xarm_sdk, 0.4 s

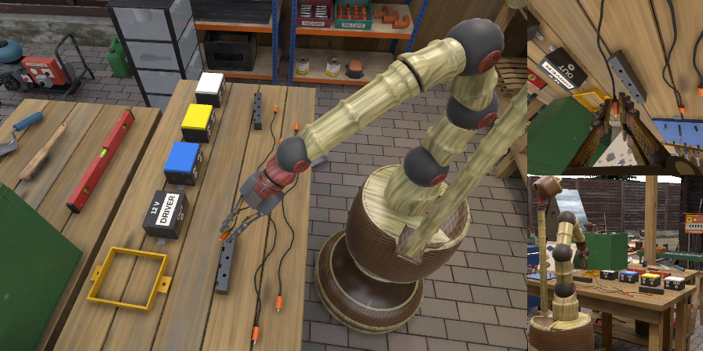R 437 486 1019, 39 50 -77, -92 17 -35, 15. Base. Camera 154 783 1776, 31 -52 -80, -88 -48 -2
arm.set_servo_cartesian([437.0, 486.2, 1019.3, -155.7, 32.1, -87.1])
arm.set_gripper_position(94)
base.move(0.0, 0.0, 0.0)

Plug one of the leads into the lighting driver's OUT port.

arm.set_servo_cartesian([485.9, 469.7, 1024.9, -159.3, 41.7, -102.7])
arm.set_gripper_position(0)
base.move(0.0, -0.1, 0.0)
